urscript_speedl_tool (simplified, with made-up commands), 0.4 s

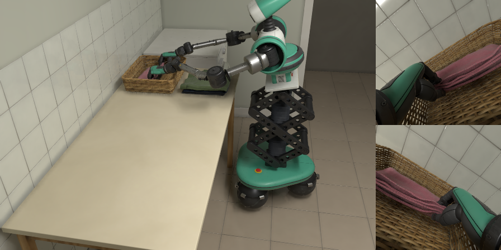R -214 993 2410, -46 89 -6, -88 -44 19, 7, tips 15 30 126, 22 53 126, 4 51 126, -13 47 122, -27 49 110. L -260 989 2208, -40 89 23, 87 45 -19, 7, tips 15 -27 127, 23 -49 125, 4 -49 126, -13 -48 122, -28 -49 110. Base. Camera 1046, -2 52 86, 100 4 0

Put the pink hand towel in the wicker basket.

right: speedl(in_tool([-0.001, -0.018, 0.007, 0.00, 0.00, 0.00]), a=5)
right: rq_move(255)
right: set_thumb([0.000, 0.000, 0.000])
right: set_index([0.000, 0.000, 0.000])
right: set_middle([0.000, 0.000, 0.000])
right: set_ring([0.000, 0.000, 0.000])
right: set_little([0.000, 0.000, 0.000])
left: speedl(in_tool([0.000, 0.020, 0.008, 0.00, 0.00, 0.00]), a=5)
left: rq_move(255)
left: set_thumb([0.000, 0.000, 0.000])
left: set_index([0.000, 0.000, 0.000])
left: set_middle([0.000, 0.000, 0.000])
left: set_ring([0.000, 0.000, 0.000])
left: set_little([0.000, 0.000, 0.000])
set_base([0.000, 0.000, 0.000])
